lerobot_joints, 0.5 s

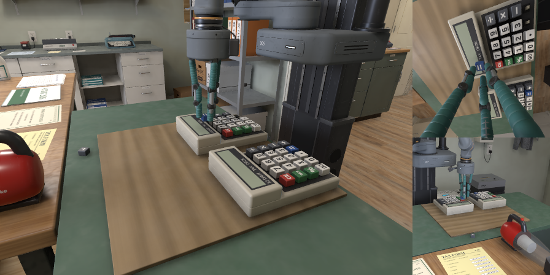R joints 57 -100 42 111 -8 31 -80, 412 116 106, 2 1 -100, -90 -44 -2, 27. Torso joints 883. Camera 663 676 328, -37 -83 -43, -91 41 0
{"j1.pos": 56.9, "j2.pos": -100.0, "j3.pos": 41.6, "j4.pos": 110.7, "j5.pos": -8.4, "j6.pos": 30.8, "j7.pos": -80.4, "grip.pos": 21, "t1.pos": 882.9}

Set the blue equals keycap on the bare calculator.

{"j1.pos": 69.6, "j2.pos": -119.3, "j3.pos": 34.4, "j4.pos": 134.9, "j5.pos": -2.2, "j6.pos": 11.7, "j7.pos": -73.0, "grip.pos": 18, "t1.pos": 882.9}
